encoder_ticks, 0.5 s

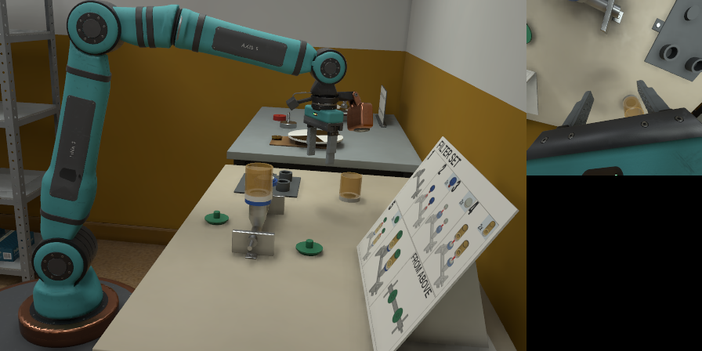R joints 20 7 95 0 78 -24, 681 -229 929, -1 0 -100, -7 100 0, 78. Camera 24 -1354 1273, 39 87 -30, 92 -39 4
2278,2123,3133,2044,2936,1776,78

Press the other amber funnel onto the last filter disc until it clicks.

2215,2234,3028,2048,2923,1816,78
